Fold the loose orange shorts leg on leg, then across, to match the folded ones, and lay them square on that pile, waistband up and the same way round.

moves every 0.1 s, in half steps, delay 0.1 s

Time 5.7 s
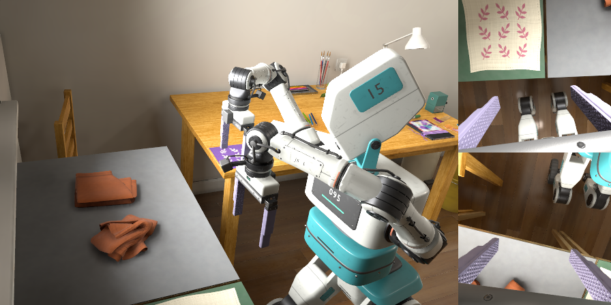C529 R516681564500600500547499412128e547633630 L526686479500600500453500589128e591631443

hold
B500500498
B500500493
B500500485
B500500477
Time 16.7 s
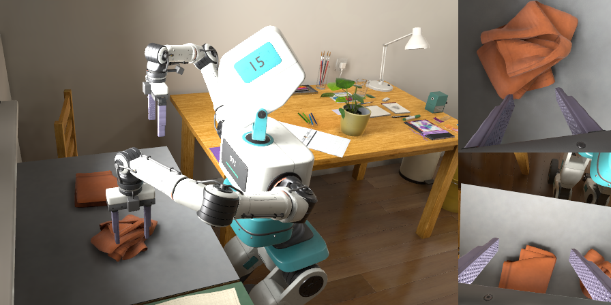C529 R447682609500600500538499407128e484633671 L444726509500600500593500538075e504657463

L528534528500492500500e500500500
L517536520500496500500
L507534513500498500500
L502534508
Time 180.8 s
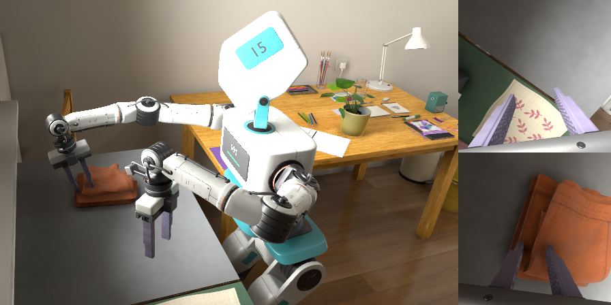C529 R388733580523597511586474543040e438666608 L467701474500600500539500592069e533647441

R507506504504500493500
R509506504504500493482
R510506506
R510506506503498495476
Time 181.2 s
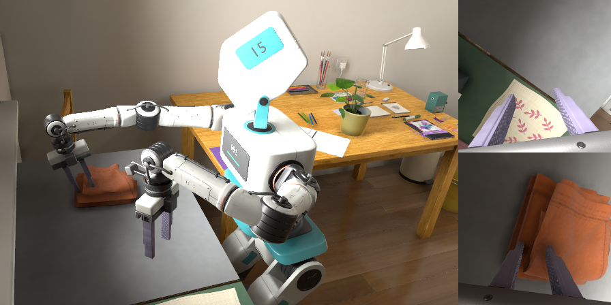C529 R388733580526596513586471542040e439668602 L467701474500600500539500592069e533647441

R512504505
R509500502500500500490
R505500503499500502493
R505500505499500502493
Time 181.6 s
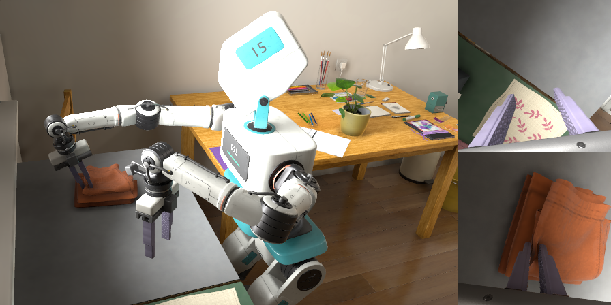C529 R390733581527595514585470543011e438667608 L467701474500600500539500592069e533647441

R505500503499500502494
R503502503497500503500
R501506504499500502500
R500506502
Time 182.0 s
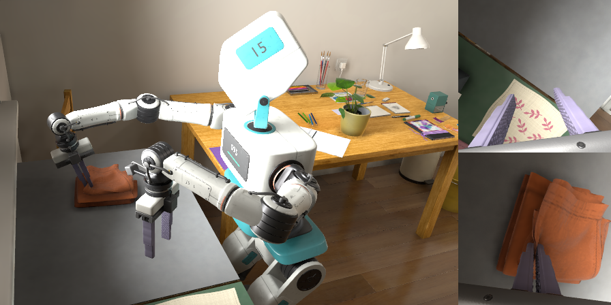C529 R391731581525596512586472544005e438665613 L467701474500600500539500592069e533647441

hold
R500506502500500500490
hold
hold
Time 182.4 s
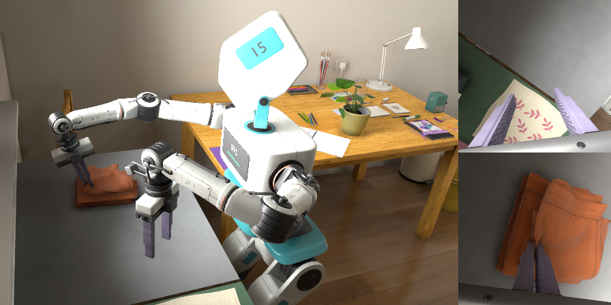C529 R391731581525596513586472543004e438664613 L467701474500600500539500592069e533647441

R498502500499500502500
R496496499
R496490499497498505500
R497488497497496505500
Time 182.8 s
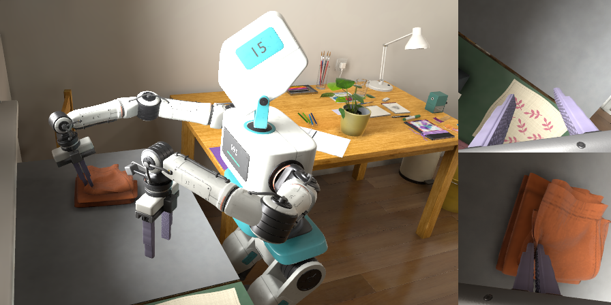C529 R391731581524596512586473544004e438663615 L467701474500600500539500592069e533647441

R495490495497496505500
R492498492497496505500
R491500490497496505500
R492500492497496505500
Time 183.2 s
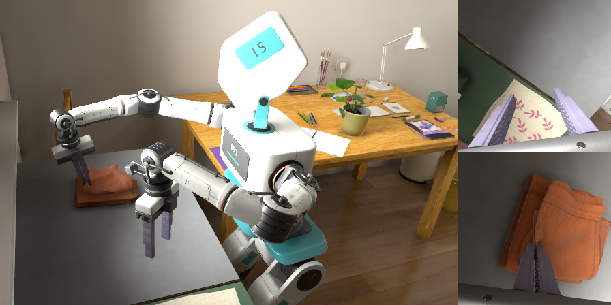C529 R390729580520597511586477546004e438662617 L467701474500600500539500592069e533647441

R491498490497496505500
R491500490497494505500
R491500490
R491500490497496503500
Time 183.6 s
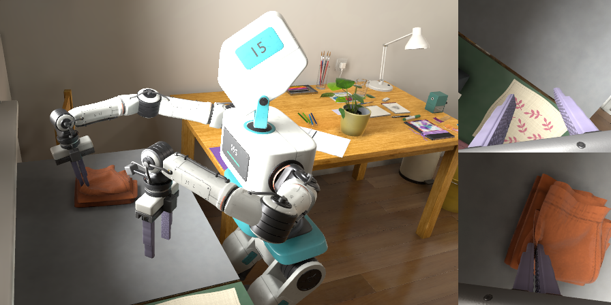C529 R388729578516598510585481550004e438662616 L467701474500600500539500592069e533647441

R491500490497494505500
R492500492497494505500
hold
hold
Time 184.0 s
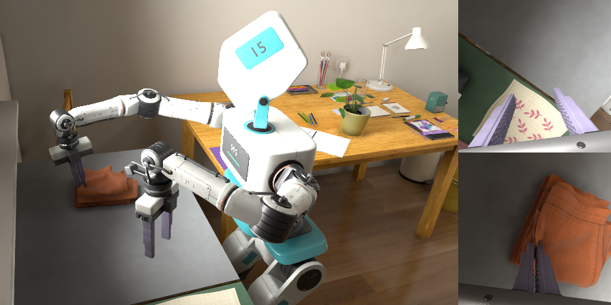C529 R386729576513599508583484553004e438662615 L467701474500600500539500592069e533647441

R500500498
hold
hold
R500504502500502500500
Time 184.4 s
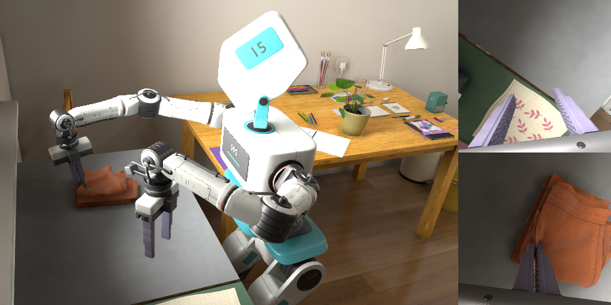C529 R386729576513599508583484553004e438662615 L467701474500600500539500592069e533647441

R502506501500504500500
R502508501500504500500
R502508501500504500513
R498506499500502502500
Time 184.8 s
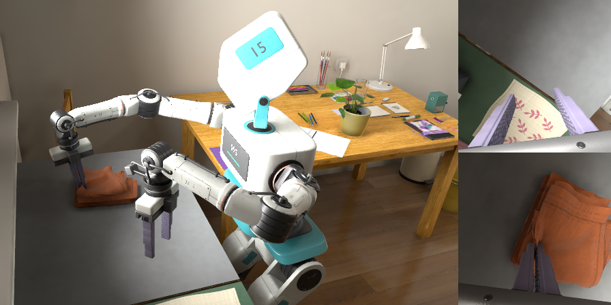C529 R387730576513599508585484551004e438662616 L467701474500600500539500592069e533647441

R493504496499500504524
R488504493495500505500
R488502495494500508504
R488500495494500510500
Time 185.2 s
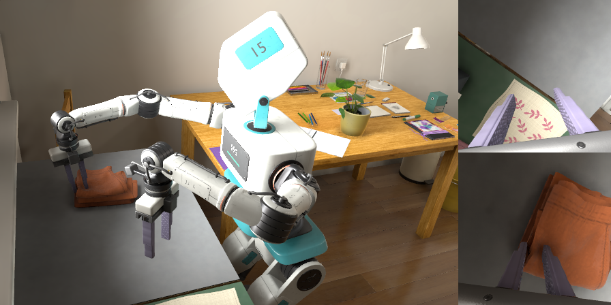C529 R385731575510599506585488551032e438662617 L467701474500600500539500592069e533647441

R490498492495500512500
R490498492494500510500
R488498493496500507500
R488498495496500507500
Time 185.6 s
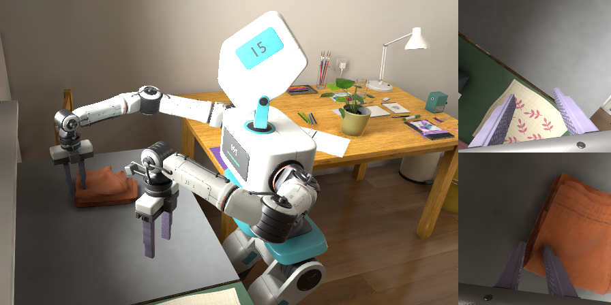C529 R383731574503600502586497551032e438661621 L467701474500600500539500592069e533647441

R488498493496500507500
R488498495495500505500
R490498492495500505504
R490486494497500505500
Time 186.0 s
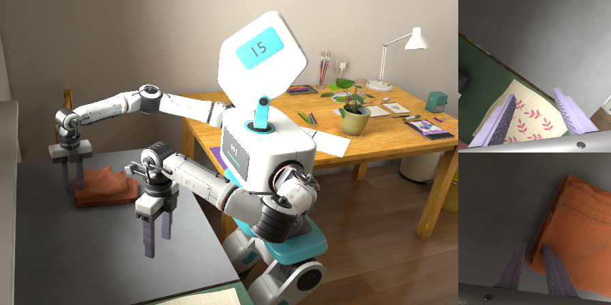C529 R380730573498600499586502551032e438661623 L467701474500600500539500592069e533647441

R493470496497500505508
R495464497497500505500
R498462500499500504517
R511458512499502502500
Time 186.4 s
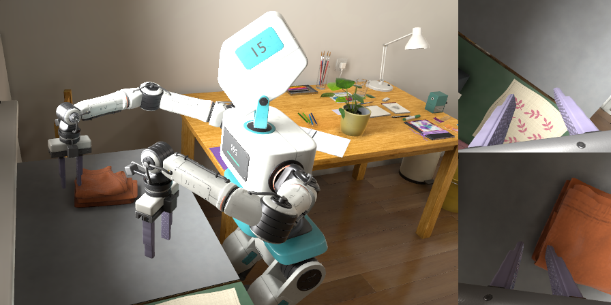C529 R379723572494600497586507551057e439658624 L467701474500600500539500592069e533647441

R527450524498504500516
R532448531
R534448531500502500517e517464545
R534448531502502500500e518468541
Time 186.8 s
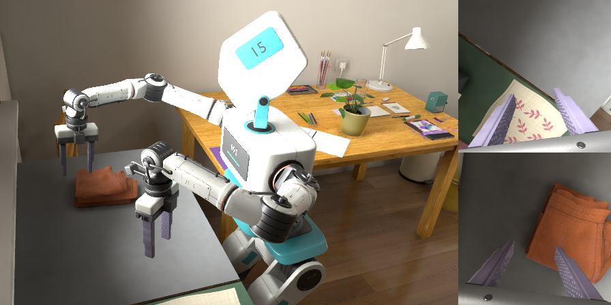C529 R384714577493600496587508549084e441653632 L467701474500600500540500592069e533647441

R532450531501504498500
R521470519
hold
hold
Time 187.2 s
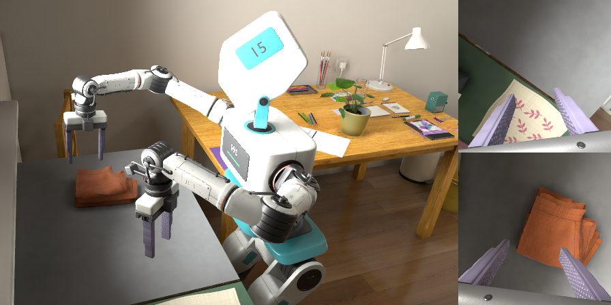C529 R390705582494600497588507548090e444648640 L467701474500600500539500592069e533647441

hold
R526490514500500500507 L500500500500500500540
R552478526501500498515 L500500500500500500540
R562472532 L500498500500500500540
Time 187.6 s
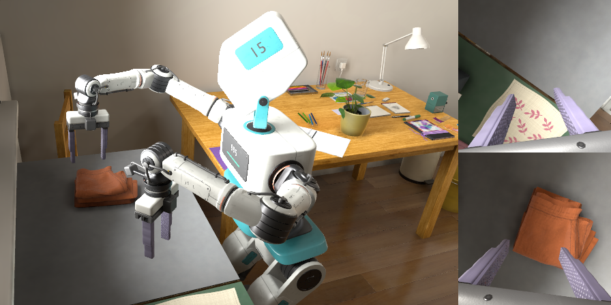C529 R395703585494600497588506547099e446647645 L467701474500600500539500592079e533647441

R561474530501500496514 L500500500500500500540
R562476532503500495500 L500502500500500500527
R562474532503500495508 L500500500
R562474532503500495500
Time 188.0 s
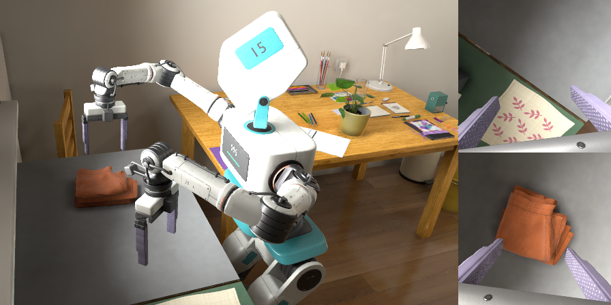C529 R407698591496600498588504548120e450646653 L467701474500600500539500592128e533647441

R562474532503500495507
R562474532501500496500e526494537
R559476529501498496500e525494533
R535486518
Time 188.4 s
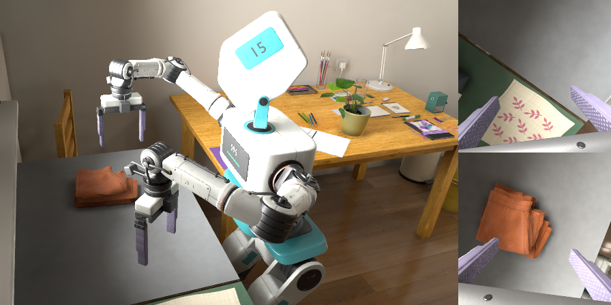C529 R420693598498600499588502548128e455645661 L467701474500600500539500592128e533647441

R512496505501500498500
hold
hold
hold
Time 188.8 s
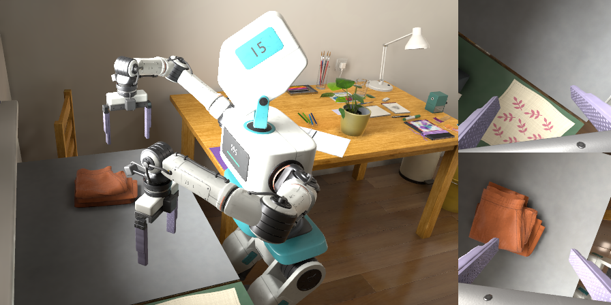C529 R423691599500600500588500548128e457645664 L467701474500600500539500592128e533647441

hold
hold
hold
hold
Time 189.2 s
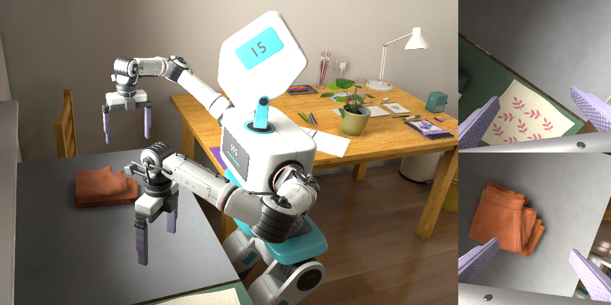C529 R423691599500600500588500548128e457645664 L467701474500600500539500592128e533647441

hold
hold
hold
hold
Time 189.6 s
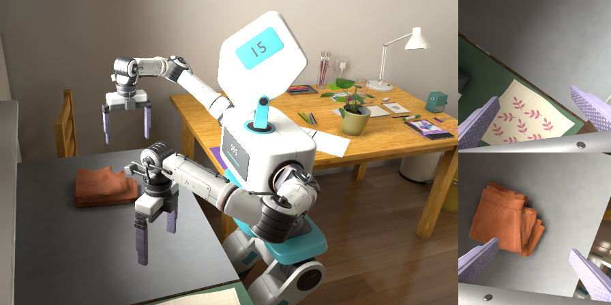C529 R423692599500600500588500548128e457645664 L467701474500600500539500592128e533647441

done
